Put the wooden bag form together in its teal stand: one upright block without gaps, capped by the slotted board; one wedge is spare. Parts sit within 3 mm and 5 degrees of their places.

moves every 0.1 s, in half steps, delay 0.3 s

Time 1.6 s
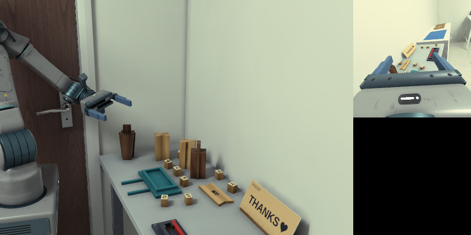C519 R451606573580510440440518422110e349542573

hold
Re509494496
Re523486487
Re534480482
R504500500500498500500e535480480
R513502505503492504500
R524506510503484508492
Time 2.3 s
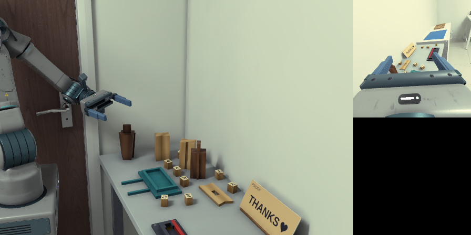C519 R451606573580510440440518422110e353540571

R536510517502472513500
R547510522501466514488
R552512525500464518500
R556512527495464518492
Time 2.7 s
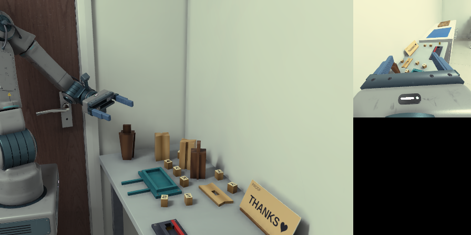C519 R456607575585514449447516417102e359536565

R556512527492462519500
R554510526490464519491
R553510524491466522500e540486458
R552510525491466522500
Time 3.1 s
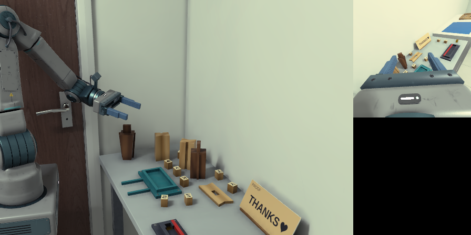C519 R466610581593524471468509406085e367532557

R550512524491466522500
R549512519491466522500
R546512520491466522500
R544512519491466522500
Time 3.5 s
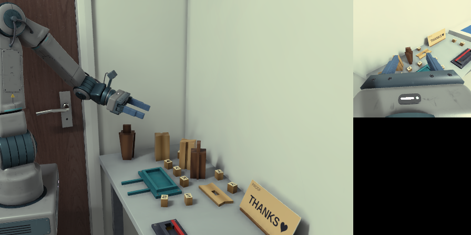C519 R477612586592537491491498400076e375529549

R542514520491466522500
R540514519492466523500
R537514520493466521500
R535516519493466521500
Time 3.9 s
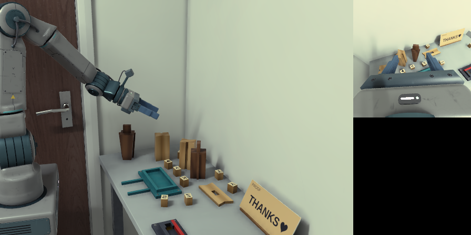C519 R485614590587549506512492401076e379529546

R533518519493464521500
R532518517493464521500
R531518514494464520500
R527520517492464519500
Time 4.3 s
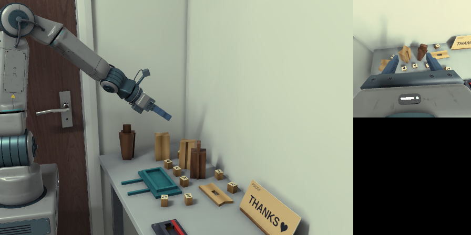C519 R493618594573564525539491408076e383530552

R527520517492464519500
R528520515492464519500
R528522515493464517500
R528524515494462515500
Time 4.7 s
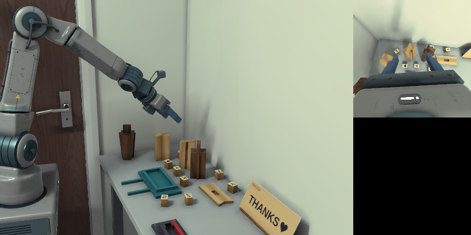C519 R499622597556574537562493422076e393532556

R528524515494462515500
R529524513493462514500
R528526515492462511500
R527528514491462509500
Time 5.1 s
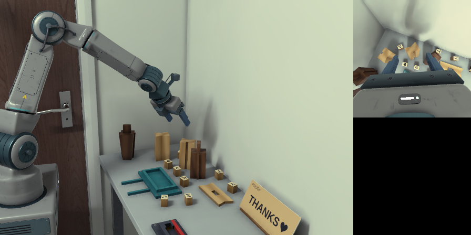C519 R504627600536581545580498441076e405538564

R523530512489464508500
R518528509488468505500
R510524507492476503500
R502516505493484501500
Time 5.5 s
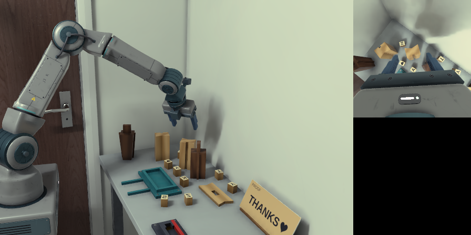C519 R509631603520586547592500461076e415544568

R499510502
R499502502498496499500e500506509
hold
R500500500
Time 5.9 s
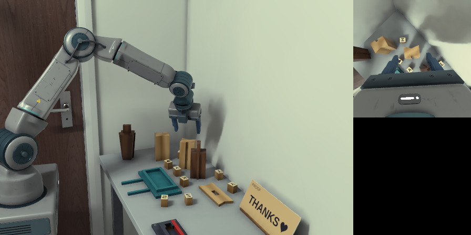C519 R511636604511589544597500476076e423550572

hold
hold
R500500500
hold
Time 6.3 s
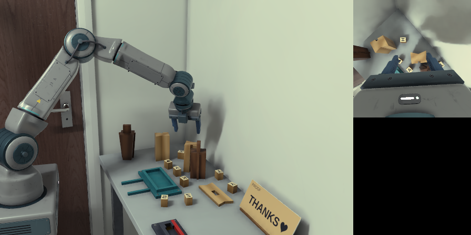C519 R511636604511589544597500477076e423551573

hold
R504500493
R510502485
R518512478497498501500
R521526477495496502500
R519542485
R513552498497498501500
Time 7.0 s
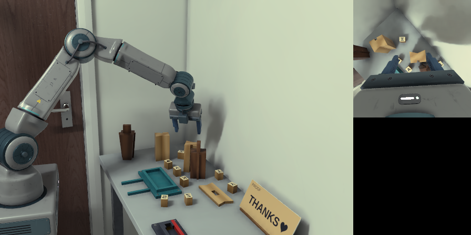C519 R512636603511589544597500476076e425552572

R507554508
R503548511
R503538508
R502528505
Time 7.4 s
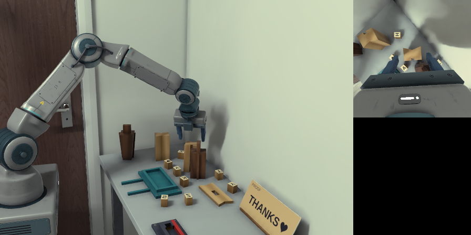C519 R515643600509590542598500478076e429556573

R500516504
R499506502
hold
R501500498500500500467
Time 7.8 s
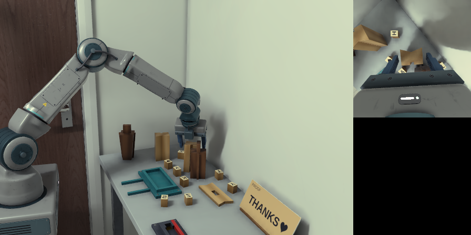C519 R516652602509590542598500479076e432559575

hold
hold
R500500500
hold
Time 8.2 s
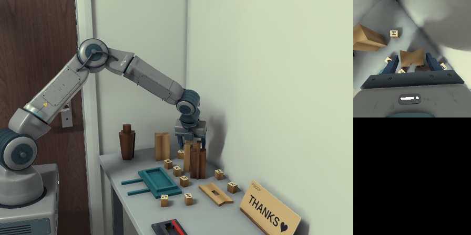C519 R516653602509590542598500479055e432560575

hold
R500480500
R497458501500498500500
R484432501500488500500
R463418501500476500500
R435428499500468500500
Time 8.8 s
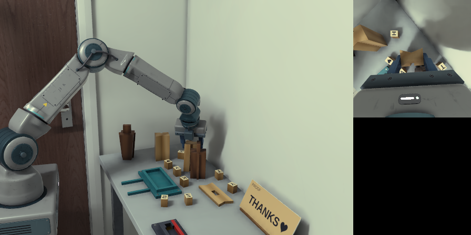C519 R516649602509591542598500479056e431558575

R412448496500464500500
R398472483500464500500
R401486466500462500500e449454468
R415504439500462500500
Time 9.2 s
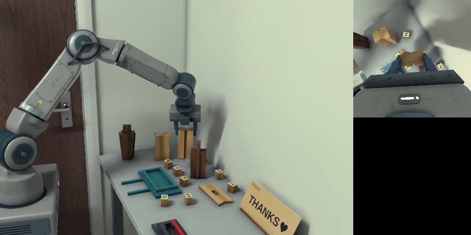C519 R504636602501591542600500498056e422549570

R432516423499462502500
R449528417499466502500
R460532425499470502500
R474534450500480500500
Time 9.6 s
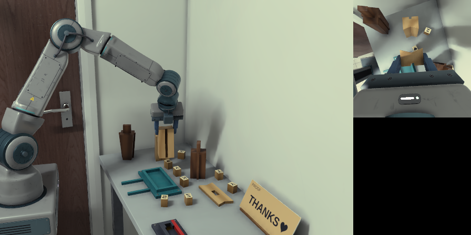C519 R487635592490591541597499524056e415541563

R488532476500488500500
R497522492
R499510497
hold
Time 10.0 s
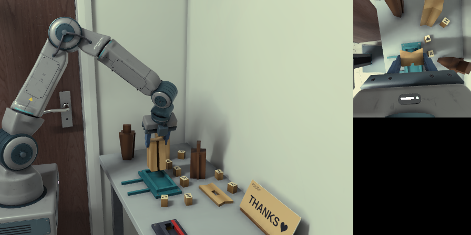C519 R481642581484590540592499539056e417541559

hold
hold
hold
hold
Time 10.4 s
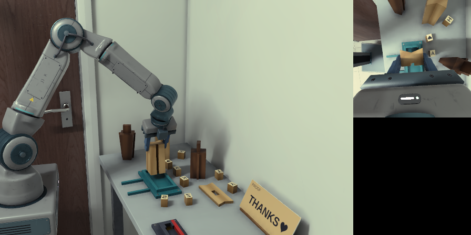C519 R481643581484590540592500539056e417541560

R497500505
R495502509
R494504511
R497504510499500502500
R498506508
R496506507
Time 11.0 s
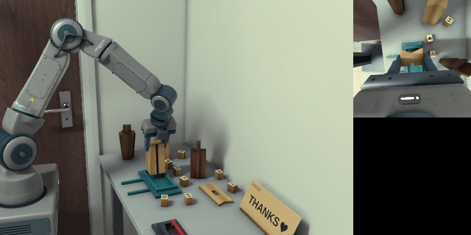C519 R481644582484590540592500539056e417541560

R495508504
R498508504
R501510503
R499510502
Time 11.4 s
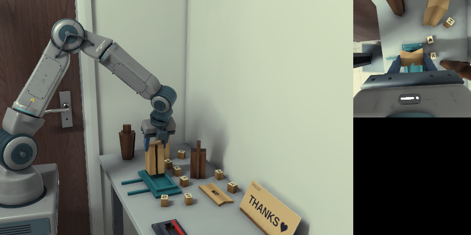C519 R480645583483590539592500539056e417542561

R498510499
R497512501
R497512501
R497510501
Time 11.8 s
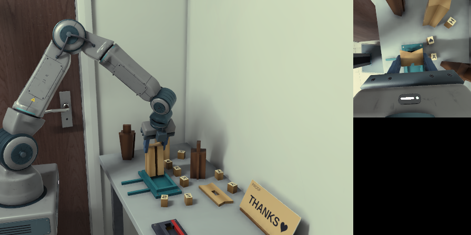C519 R480647584484590539592500539056e418542561

R498510499
R498508499
hold
R500498500500500500500
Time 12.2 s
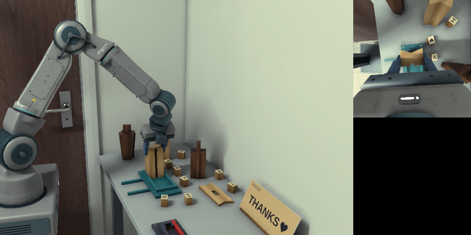C519 R480649584484590539592500539056e419543562

hold
hold
hold
hold
hold
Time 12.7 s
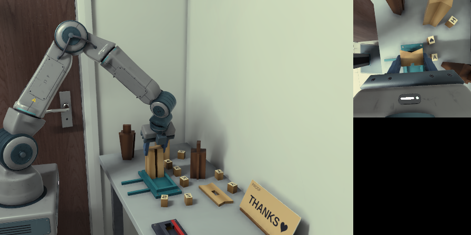C519 R480649584483590540592500539056e419543562

R497500501500500500516
hold
hold
hold
hold
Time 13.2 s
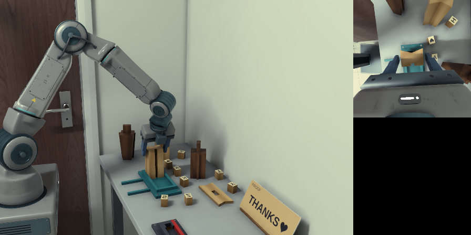C519 R480649584483590540592500539072e419543562

hold
R503482495
R504462493
R507432495502502501500
R509420505504506502500
R513434539504510502500
R514462575505512503500
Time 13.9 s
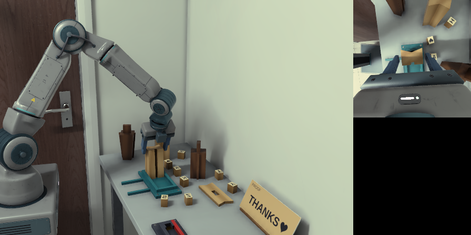C519 R480644583483590540592500539072e416541560

R514486602505514503500
R515496605506516501503
R513500604508516502500
R513504604508514502500e504522543
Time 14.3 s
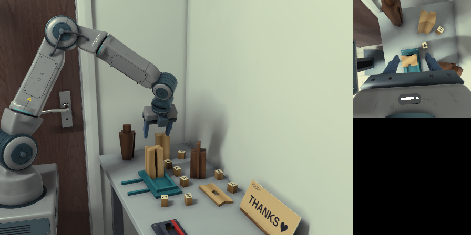C519 R482633591484589543594500534072e414540559

R512516592506514501500
R509528577506512501500
R505536546504510500500
R502534522504506500500
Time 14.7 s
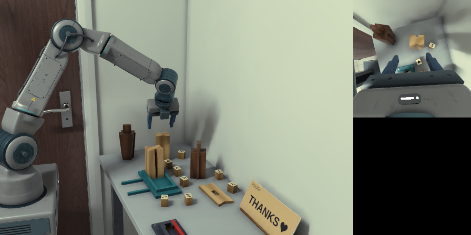C519 R485634614488587548597501523075e415544569

R499520506503504499500
R500508500
hold
hold
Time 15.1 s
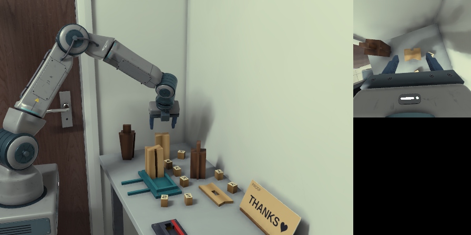C519 R486640623491585551599501517075e417547573

hold
R501512503
R501526507
R500544513
R499552515499500497500
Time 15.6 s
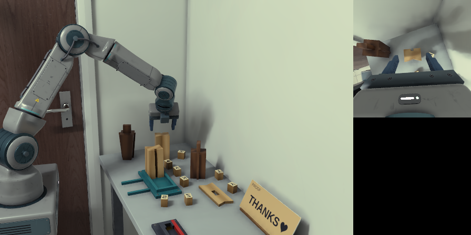C519 R486641623491585552599500516075e417547573

R498556517
R499552515
R498542512
R499528506
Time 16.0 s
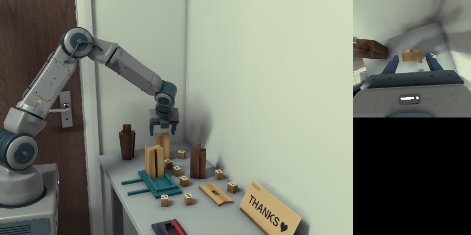C519 R486648625491585552599500516075e419550575

R498514504
hold
hold
R500498500500500500468
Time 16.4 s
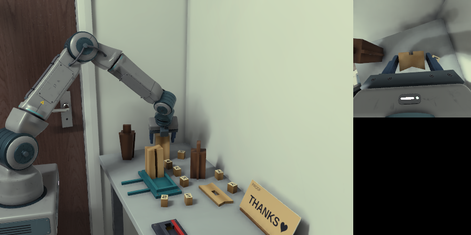C519 R485657628492585551599499516075e422554578

hold
hold
hold
hold
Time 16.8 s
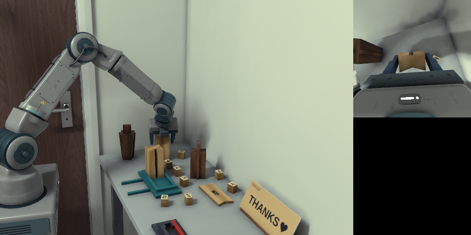C519 R485657628492585551599500516056e422554578

hold
R500478500
R501454498
R501422489500498500500
R500404479502494501500
R500394466502494501500e470462466
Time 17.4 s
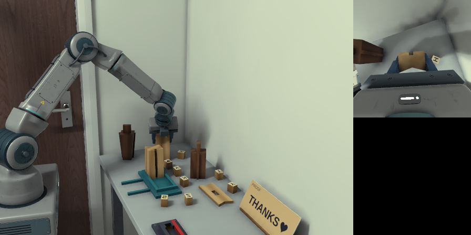C519 R485654628492586551599499516056e421553577

R499396454502494501500
R501402446500492500500
R503406438500492500500
R502416427500492500500
